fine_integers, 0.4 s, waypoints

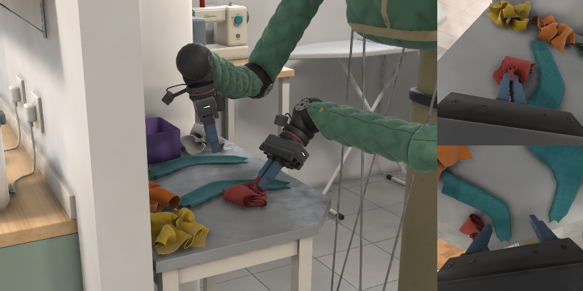R 562 -103 106, -18 7 -98, -29 -96 -1, 80. L 515 54 42, 73 14 -66, 19 -98 0, 5. Base. Camera 1179 1256 560, -40 -87 -30, -90 43 -2
56220,-10302,10629,-30562,4490,2941,8040,51494,5447,4198,-27839,-2603,-12517,537,0,0,0

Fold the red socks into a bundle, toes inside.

56021,-9930,10644,-30854,4527,1624,6841,53358,6234,7597,-29290,-2758,-9293,302,2,-2,-5
